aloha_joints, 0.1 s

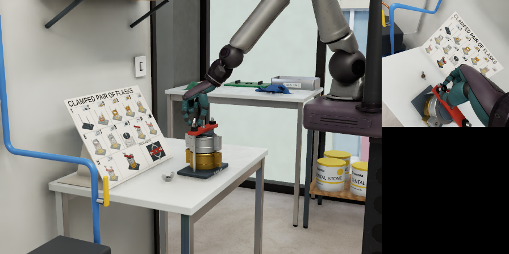R joints -53 28 -19 116 50 2 -36, 450 292 183, 0 0 -100, 89 45 0, 6, tips 15 32 123, 16 63 124, 6 45 63, -10 44 55, -22 41 50. Torso joints 703. Camera -390 1562 482, 55 -81 -20, -83 -56 0
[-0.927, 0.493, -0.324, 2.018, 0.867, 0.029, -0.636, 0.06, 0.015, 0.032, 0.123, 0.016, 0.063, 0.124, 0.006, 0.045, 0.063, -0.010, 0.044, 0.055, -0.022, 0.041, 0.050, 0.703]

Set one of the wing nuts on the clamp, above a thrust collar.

[-0.962, 0.477, -0.362, 2.032, 0.865, 0.042, -0.627, 0.10, 0.015, 0.028, 0.123, 0.017, 0.066, 0.124, 0.006, 0.044, 0.063, -0.010, 0.044, 0.055, -0.022, 0.041, 0.050, 0.703]
